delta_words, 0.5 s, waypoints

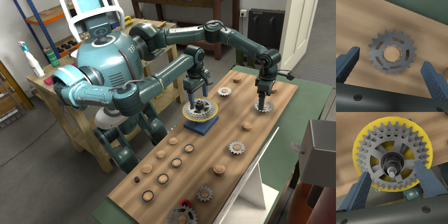R 29 617 778, 1 100 1, -74 1 -68, 69. L 320 706 818, 0 100 0, -55 0 -84, 98. Base. Camera 774, -11 65 75, 99 17 0

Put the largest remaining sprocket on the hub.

R left 17 up 13 near 70 tipaway 0 open 41 B500500500
